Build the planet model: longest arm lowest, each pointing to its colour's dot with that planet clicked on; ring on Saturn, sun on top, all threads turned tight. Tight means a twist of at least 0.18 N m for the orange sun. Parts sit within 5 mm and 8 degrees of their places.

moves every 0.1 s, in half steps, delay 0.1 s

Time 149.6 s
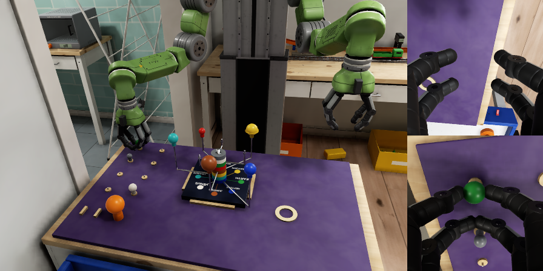C531 R431650479500600500595500468017t518483646i518516646m482505642r482495642e482583537 L586609431500600500599500485038t519527646i518473646m482473646r482527646e582572504

Rt500536478i500451465m500465473r500535473
Rt500534479i500452466m500466474r500533474
Rt500534480i500452467m500467475r500533475
R501496502t501535479i500451465m500466474r500534474
R501480502t501536478i500450463m500465472r500535472
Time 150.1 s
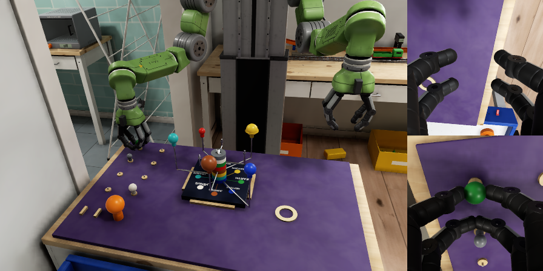C531 R431650479500600500595500468017t518484645i518517646m482505641r482496641e482583537 L586609431500600500599500485038t519527646i518473646m482473646r482527646e582572504

R501458502
R506428498
R516406491
R537398476
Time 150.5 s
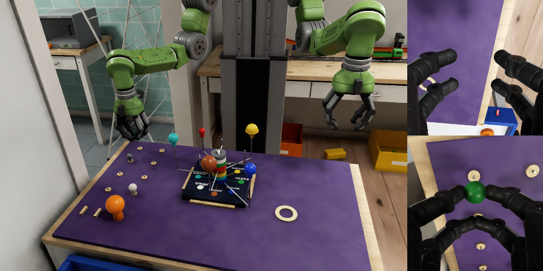C531 R432638479500600500595500468017t519484645i518517646m482505641r482496641e482582538 L586609431500600500599500485038t519527646i518473646m482473646r482527646e582572504

R559402461
R581422449
R596444438
R605464431
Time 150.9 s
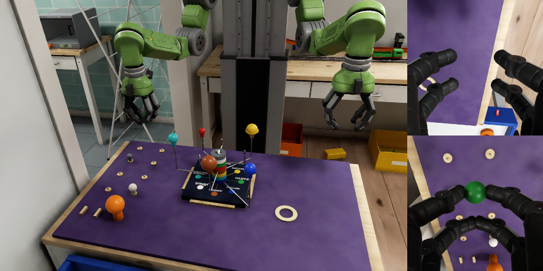C531 R446619469499600500595501468017t519484645i518517646m482505641r482496641e482578535 L586609431500600500599500485038t519527646i518473646m482473646r482527646e582572504

R606472429
R609474430e505482453
R609474430
R609474430
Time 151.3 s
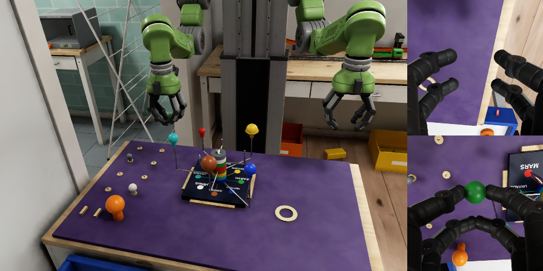C531 R469613454499600500595501468016t519484645i518517646m482505641r482496641e482575527 L586609431500600500599500485038t519527646i518473646m482473646r482527646e582571504

R609474432
R609472430
R609474430
R609476430
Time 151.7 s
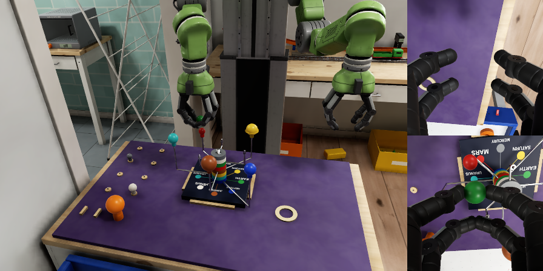C531 R492608438499600500595501468016t519484645i518517646m482505641r482496641e487571513 L586609431500600500599500485038t519527646i518473646m482473646r482527646e582571504

R605482433
R595500440
R577518452
R550528471
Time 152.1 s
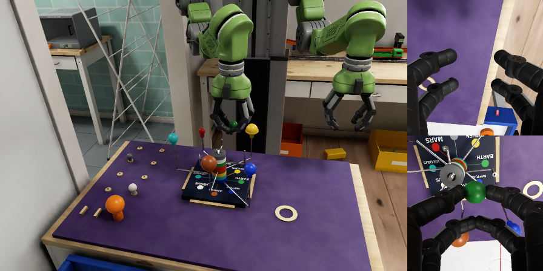C531 R513607424499600501595501468016t519484645i518517646m482505641r482496641e496566497 L586609431500600500599500485038t519527646i518473646m482473646r482527646e582571504

R522528489
R506520500498502499500
hold
Rt499536477i501450463m500464472
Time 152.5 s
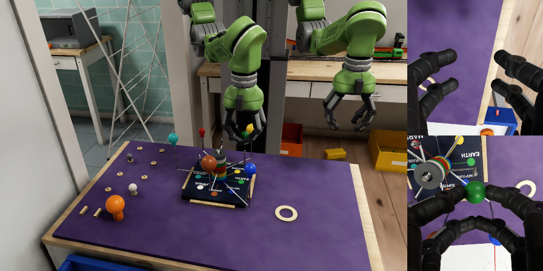C531 R518612421499600500595501468016t519484645i518517646m482505641r482496641e499566494 L586609431500600500599500485038t519527646i518473646m482473646r482527646e582571504

Ri501450463
Ri501450463
Ri501450463
Ri501450463
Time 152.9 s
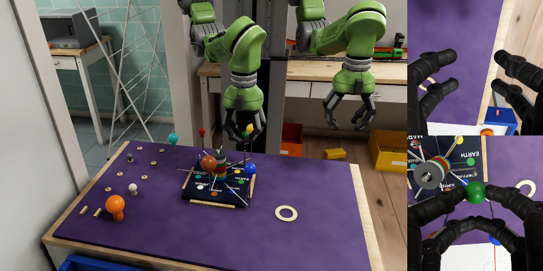C531 R518612421500600500595500468016t518484645i518517646m482505641r482495641e499566494 L586609431500600500599500485038t519527646i518473646m482473646r482527646e582571504

Ri501450463
Ri501450463
Ri501450463
Ri501450463
R497498503i501450463
Ri501450463
hold
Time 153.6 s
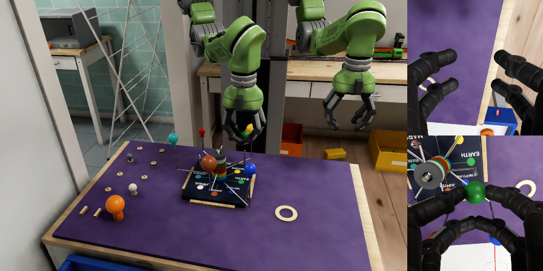C531 R518612422500600500595500468016t518484645i518517646m482505641r482495641e499567494 L586609431500600500599500485038t519527646i518473646m482473646r482527646e582571504

hold
R502512506e500518500
R503528510e499522504
R500530508
R499520504
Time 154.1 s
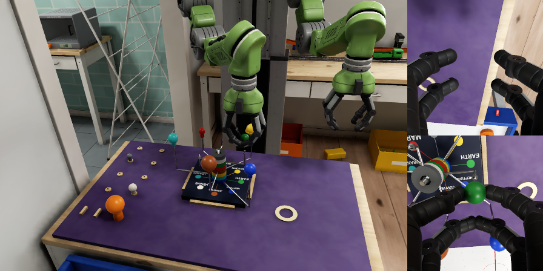C531 R518615422500600500595500468016t518484645i518517646m482505641r482495641e499570495 L586609431500600500599500485038t519527646i518473646m482473646r482527646e582572504

R499516502
R499512502
R499510502
R499508502
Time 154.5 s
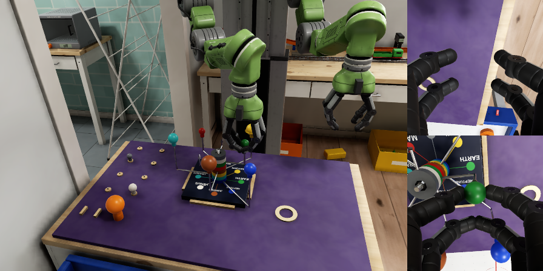C531 R518619423500600500595500468016t518484645i518517646m482505641r482495641e498570496 L586609431500600500599500485038t519527646i518473646m482473646r482527646e582572504

hold
hold
hold
R502502501501500504500
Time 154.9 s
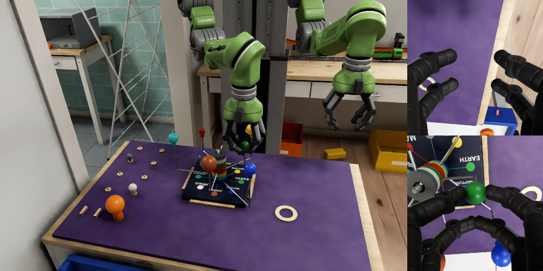C531 R518620422500600500595500468016t518484645i518517646m482505641r482495641e498571496 L586609431500600500599500485038t519527646i518473646m482473646r482527646e582572504

R506506500503500510500
R506508500503500511500
R506508500503500510500
R506510500501500510500
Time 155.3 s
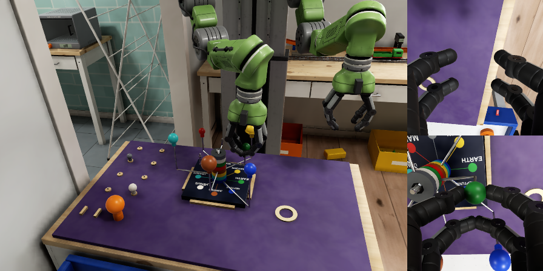C531 R519622422493600502594507468016t518484645i518517646m482505641r482495641e500569494 L586609431500600500599500485038t519527646i518473646m482473646r482527646e582572504

R504512501501500510500
R503516503502500506500
R501518502
R499520502
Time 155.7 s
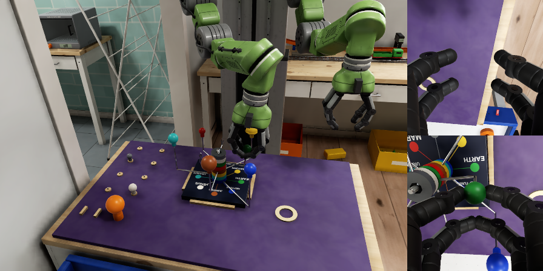C531 R520623422487599503594513468016t518484645i518516645m482505641r482495641e503568492 L586609431500600500599500485038t519527646i518473646m482473646r482527646e582572504

R497522503500500500500
hold
R497520505
hold
hold
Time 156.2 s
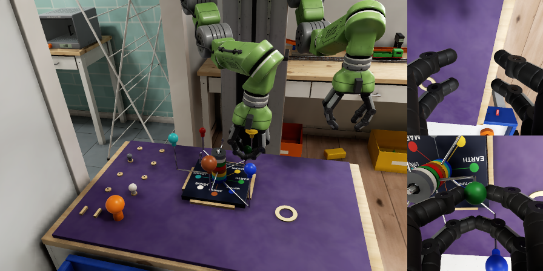C531 R520624422488599504594513468016t518484645i518517645m482505641r482495641e503567492 L586609431500600500599500485038t519527646i518473646m482473646r482527646e582572504

R493502506498500492500t500528485i500459475m500471480r500529480
R490488507496500487500t500510497i500484495m500489495r500511495
R487484506493500483500t500499500i500499500m500500501r500500501
R487484506493500483500t500498500i500500499m500501500r500499500
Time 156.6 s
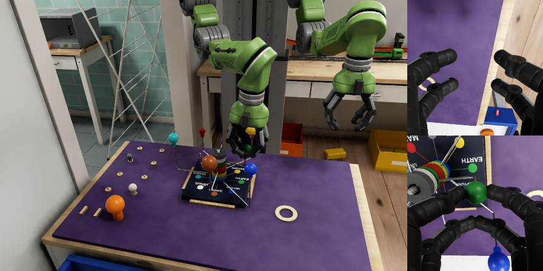C531 R519622422494600502595507468018t518484645i518518647m482505642r482495642e501569493 L586609431500600500599500485038t519527646i518473646m482473646r482527646e582572504

Rt500499499i500500499m500501499r500499499
R495494506t500499499i500501499m500501499r500499499
Rt500495500i500505500m500507501r500493501
Rt500492501i500506500m500513503r500487503
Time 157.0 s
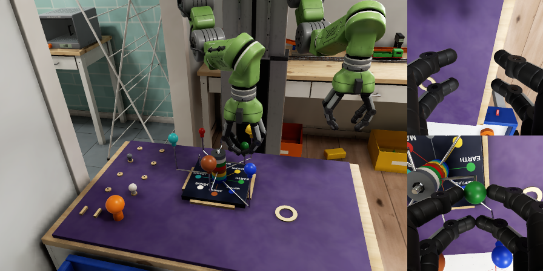C531 R518620423500600500595500468023t518481645i518520646m482508642r482492642e498571496 L586609431500600500599500485038t519527646i518473646m482473646r482527646e582572504

Rm500514503r500486503
Rt500498501m500511502r500489502
R499496502m500507502r500493502
R499480502
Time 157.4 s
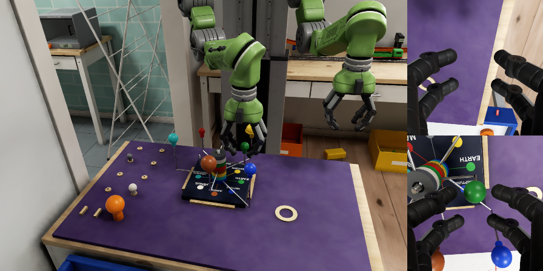C531 R518620422500600500595500468035t518474646i518525646m482522645r482478645e498571496 L586609431500600500599500485038t519527646i518473646m482473646r482527646e582572504

R495460504
R471448502499496498500
R440450501500490500500r500499500
R408474498500484500500
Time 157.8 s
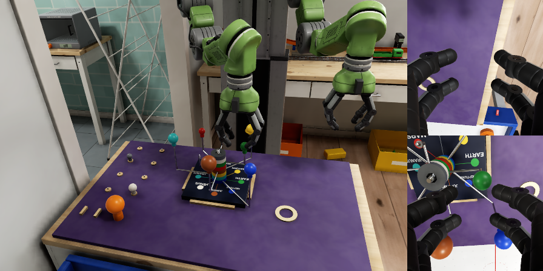C531 R514612422500600499595500470035t518475646i518526646m482525647r482475646e497569496 L586609431500600500599500485038t519527646i518473646m482473646r482527646e582572504

R386504496502480499500
R380524496502478499500
R382530498501476502500
R382532498499476502500
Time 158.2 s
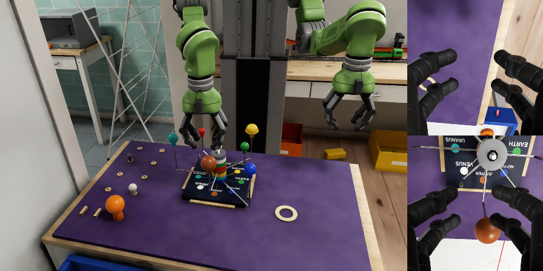C531 R490613421501600500599499485035t518475646i518526646m482525647r482475646e488569496 L586609431500600500599500485038t519527646i518473646m482473646r482527646e582572504

R382532498499476502500
R384530497498476501500
R385532499500476500500
R385538499501476502500
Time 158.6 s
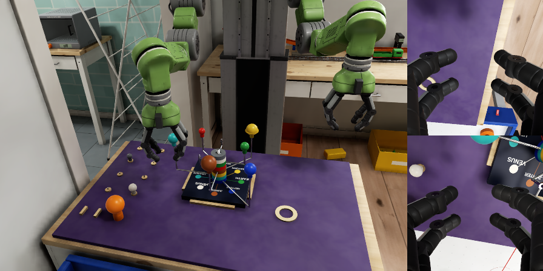C531 R465621420501600500600499504035t518475646i518526646m482525647r482475646e479570496 L586609431500600500599500485038t519527646i518473646m482473646r482527646e582572504

R391544497499480502500
R411550497498484501500
R435554501498488501500
R465546500
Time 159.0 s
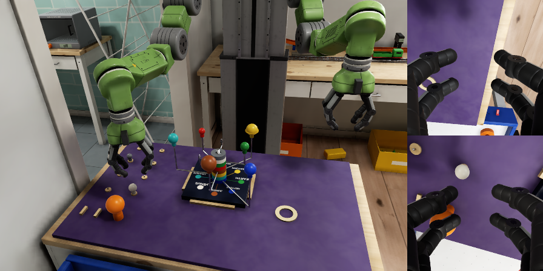C531 R443631419501600501598499518035t518475646i518526646m482525647r482475646e469567492 L586609431500600500599500485038t519527646i518473646m482473646r482527646e582572504

R485534500
R499518502499500502500
hold
R502498501
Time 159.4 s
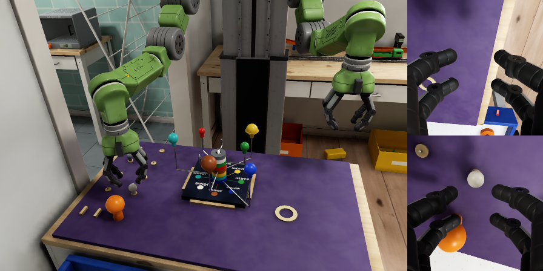C531 R440638419500600500598499520035t518475646i518526646m482525647r482475646e466567491 L586609431500600500599500485038t519527646i518473646m482473646r482527646e582572504

hold
hold
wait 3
R502498501
hold
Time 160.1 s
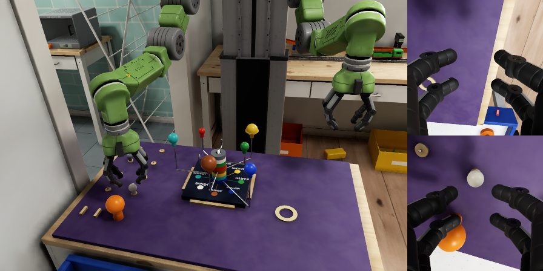C531 R440638419500600500598500520035t518475646i518526646m482525647r482475646e467567491 L586609431500600500599500485038t519527646i518473646m482473646r482527646e582572504

hold
hold
R501524502
R501550502
R501552502
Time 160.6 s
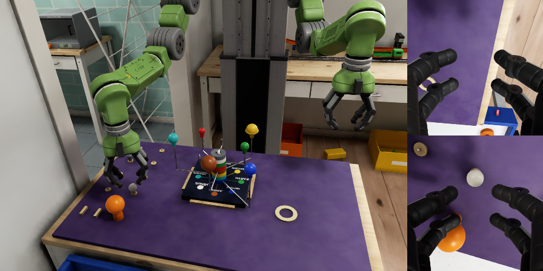C531 R440640419500600500598500520035t518475646i518526646m482525647r482475646e467567491 L586609431500600500599500485038t519527646i518473646m482473646r482527646e582572504

R501538502t500502500i500498500m500497500r500503500
R501524502t500507500i500493500m500491500r500508500
R501512502t500511500i500489500m500489500r500512500
Ri500490500m500495500r500505500
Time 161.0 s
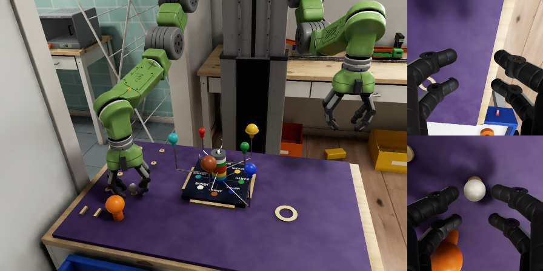C531 R440649419500600500598500520030t518477646i518523646m482522647r482477647e466565489 L586609431500600500599500485038t519527646i518473646m482473646r482527646e582572504

R501500504t500501500i500499500m500496500r500505500
Rt500502499i500495498m500495498r500504498
Rt500507497i500490496m500490496r500509496
Rt500510496i500485494m500487494r500512494
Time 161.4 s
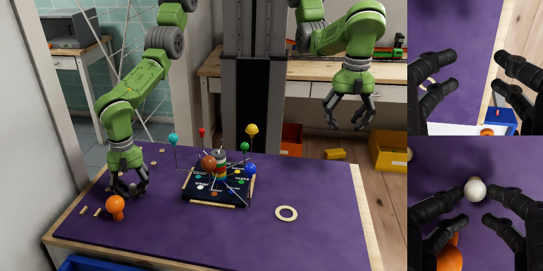C531 R440649419500600500598500520021t518482647i518519647m482514646r482485646e466565489 L586609431500600500599500485038t519527646i518473646m482473646r482527646e582572504

hold
Rt500514494i500480492m500489495r500511495
Rt501525488i500466482m500476486r500524487
Rt501534479i500454468m500465473r500536474
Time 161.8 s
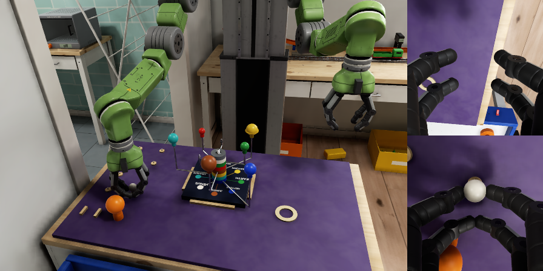C531 R440650419500600500598500520018t518483646i518518646m482505642r482493642e466565489 L586609431500600500599500485038t519527646i518473646m482473646r482527646e582572504

Rr500535474
Rt500533481i500455470m500467475r500533476
Rt499531482i500456471m500467476r500532477
hold
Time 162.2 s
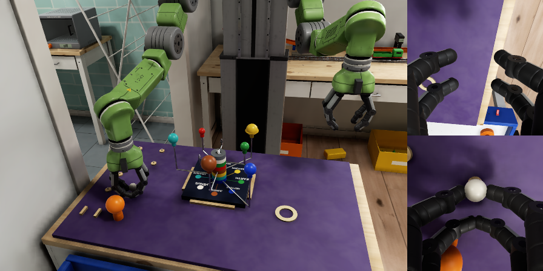C531 R440650419500600500598500520016t519485645i518517646m482504642r482495642e466565489 L586609431500600500599500485038t519527646i518473646m482473646r482527646e582572504

R501494504t500533480i500453468m500465473r500534474
R501478502t501535478i500451464m500463470r500536471
R505460503r500537471
R526442503500498500500t500535478
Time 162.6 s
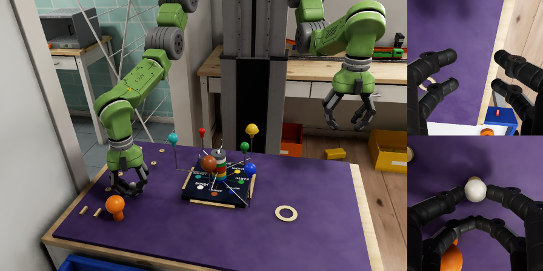C531 R440648419500600500598500520016t518485645i518517646m482504642r482495642e466566489 L586609431500600500599500485038t519527646i518473646m482473646r482527646e582572504

R551432504500494500500
R576430504500492500500
R595434503500490500500
R603438503502488499500
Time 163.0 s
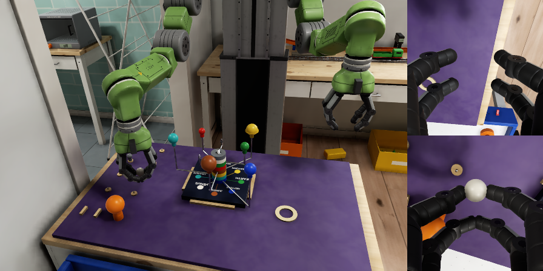C531 R450635419500600499597500523016t518485645i518517646m482504642r482495642e472570494 L586609431500600500599500485038t519527646i518473646m482473646r482527646e582572504

R603442503502488499500
R603442503502488499500
R599444504502488499500
R589450503501490498500
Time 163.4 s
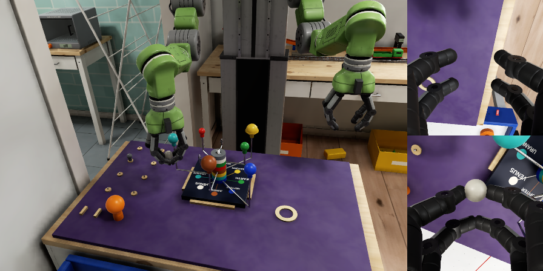C531 R472622420499600500595501531016t518485645i518517646m482504642r482495642e481570496 L586609431500600500599500485038t519527646i518473646m482473646r482527646e582572504

R574458503499494498500
R553470503
R534480502502498499500
R515490502
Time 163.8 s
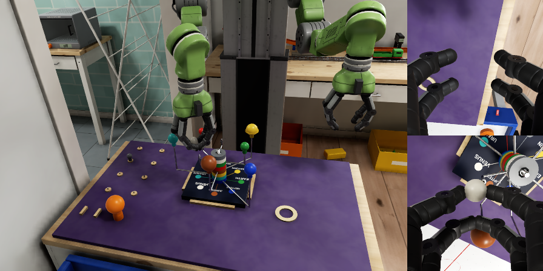C531 R488613420500600499593501536016t518485645i518517646m482504642r482495642e487568496 L586609431500600500599500485038t519527646i518473646m482473646r482527646e582572504

R502496501
hold
hold
hold
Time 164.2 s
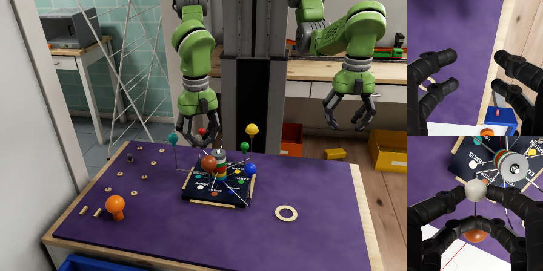C531 R490612420500600500593500537016t518485645i518517646m482504642r482495642e488567495 L586609431500600500599500485038t519527646i518473646m482473646r482527646e582572504

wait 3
R497500503
hold
hold
Ri501450464
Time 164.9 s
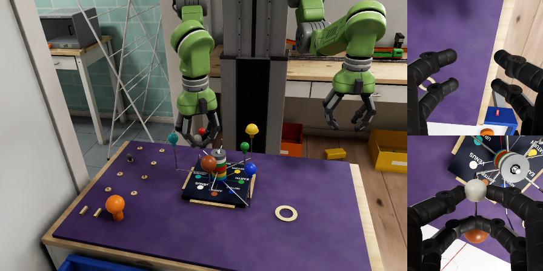C531 R490612420500600500593500537016t518485645i518517646m482504642r482495642e487568495 L586609431500600500599500485038t519527646i518473646m482473646r482527646e582572504

R501500502
R502514499i501450464
R501526498i501451464
R502528499i501451464
R500520500i501451464
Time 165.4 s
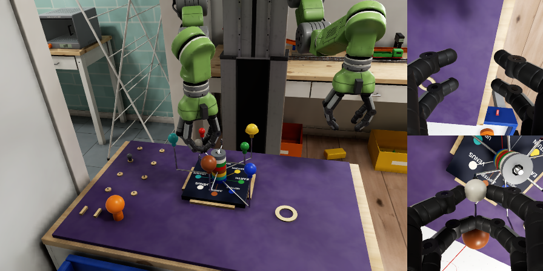C531 R490615420500600501593500537016t518485645i518517646m482504642r482495642e488568495 L586609431500600500599500485038t519527646i518473646m482473646r482527646e582572504

R499514502i501451464
R499512504i501451464
R499510502i501451464
R499506502i501451464
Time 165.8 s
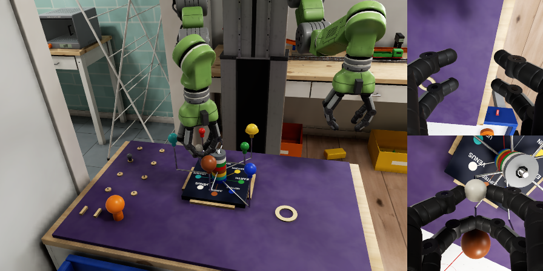C531 R491619419500600500593500537016t518485645i518517646m482504642r482495642e488569495 L586609431500600500599500485038t519527646i518473646m482473646r482527646e582572504

R499504502i501451464
Ri501450463
Ri501450463
Ri501451463
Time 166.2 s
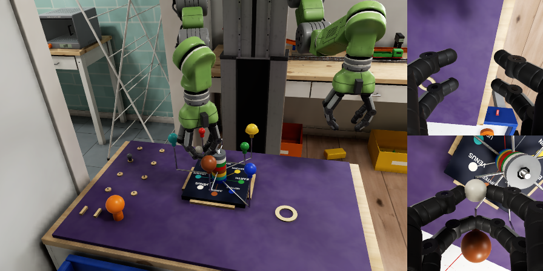C531 R490620419500600500593500537016t518485645i518517646m482504642r482495642e488570495 L586609431500600500599500485038t519527646i518473646m482473646r482527646e582572504

Ri501451463
R498502501501500496500i501451463
R495506497503500491500i502451463
R493506498505500490500i502451464
R495508497505500490500i502451463
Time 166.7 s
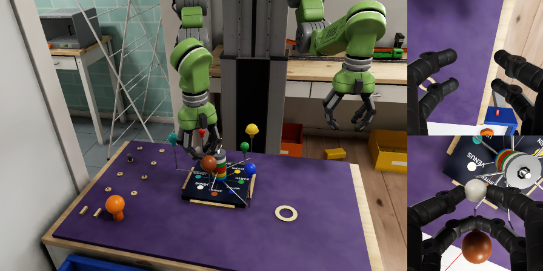C531 R490621419503600502593496536016t518485645i518517645m482504642r482495642e487569494 L586609431500600500599500485038t519527646i518473646m482473646r482527646e582572504

R494510500505500490500i502450463
R494512502505500490500i502450463
R497516503i502450463
R499520502i502450464
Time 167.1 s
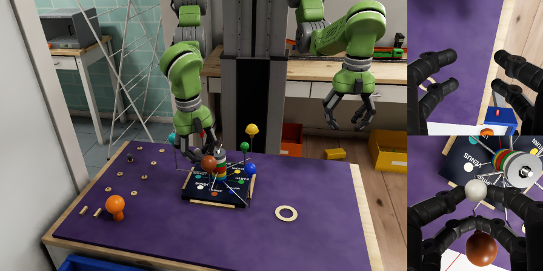C531 R489622418510599505593489536016t518485645i518517645m482504642r482495642e484567491 L586609431500600500599500485038t519527646i518473646m482473646r482527646e582572504

R501522504i502450464
R501524504i502450464
hold
hold
